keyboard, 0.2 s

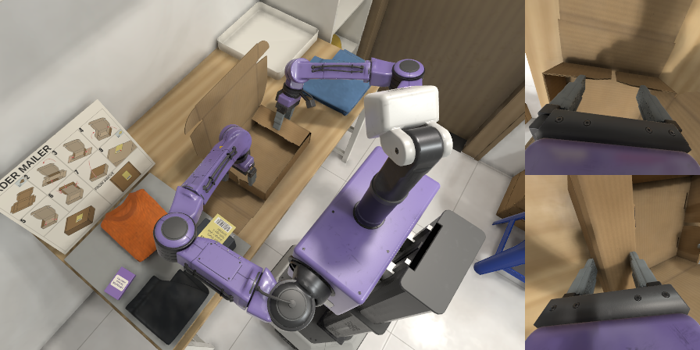R 59 1039 753, -24 91 -34, -52 -42 -74, 60. L -89 1030 536, -1 100 0, -81 -1 59, 92. Base. Camera 1867, -1 89 46, 100 1 0

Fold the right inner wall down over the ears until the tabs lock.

R> d2 f17 w4 i5 l4 x15 L> r6 w1 z2
